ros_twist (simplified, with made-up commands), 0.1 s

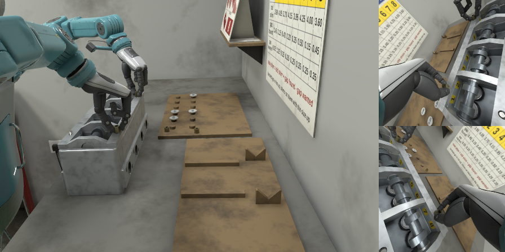R 456 -53 149, -1 0 -100, 95 31 -1, 2, tips 15 34 124, 17 59 125, 7 44 63. L 496 232 149, 0 1 -100, -74 67 0, 2, tips 14 -34 124, 16 -58 126, 7 -44 63. Base. Camera 552 -779 430, 10 92 -38, 99 -12 -4

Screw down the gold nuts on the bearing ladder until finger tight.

right_twist: {linear: {x: -0.001, y: -0.003, z: 0.001}, angular: {x: -0.08, y: 0.02, z: -2.01}}
right_gripper: {position: 0.000}
right_thumb: {thumb_x: 0.000, thumb_y: 0.000, thumb_z: 0.000}
right_index: {index_x: 0.000, index_y: 0.000, index_z: 0.000}
right_middle: {middle_x: 0.000, middle_y: 0.000, middle_z: 0.000}
left_twist: {linear: {x: 0.001, y: 0.011, z: -0.003}, angular: {x: -0.01, y: 0.00, z: -1.91}}
left_gripper: {position: 0.000}
left_thumb: {thumb_x: 0.000, thumb_y: 0.000, thumb_z: 0.000}
left_index: {index_x: 0.000, index_y: 0.000, index_z: 0.000}
left_middle: {middle_x: 0.000, middle_y: 0.000, middle_z: 0.000}
cmd_vel: {linear: {x: 0.000, y: 0.000}, angular: {z: 0.00}}
